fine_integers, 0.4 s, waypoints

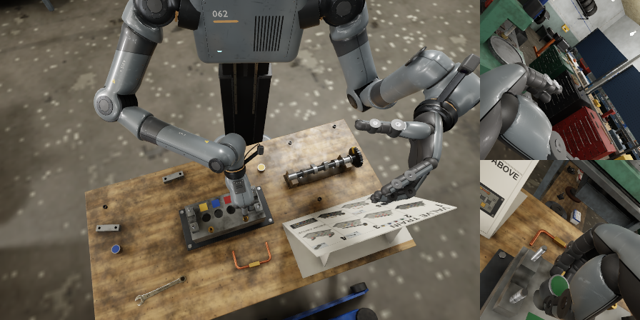R 447 -10 929, -1 0 -100, 97 22 -1, 22, tips 17 25 123, 25 65 125, 6 64 125, -13 42 57. L 523 192 1411, 14 -99 -4, -99 -14 8, 96, tips 17 13 122, 29 -106 123, 6 -107 125, -18 -107 121. Base. Camera 720 -25 1819, -43 0 -90, 1 100 0
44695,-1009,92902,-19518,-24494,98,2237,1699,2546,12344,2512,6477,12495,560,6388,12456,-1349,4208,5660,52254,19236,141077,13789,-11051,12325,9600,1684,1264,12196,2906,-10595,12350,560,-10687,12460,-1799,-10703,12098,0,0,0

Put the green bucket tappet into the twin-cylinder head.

44521,-1422,91310,-19512,-24488,-93,784,1784,4021,12060,2413,5694,12290,560,5714,12266,-1326,4133,5700,52241,19195,141072,13787,-11053,12325,9600,1683,1261,12196,2905,-10594,12350,560,-10686,12460,-1800,-10704,12098,6,0,0
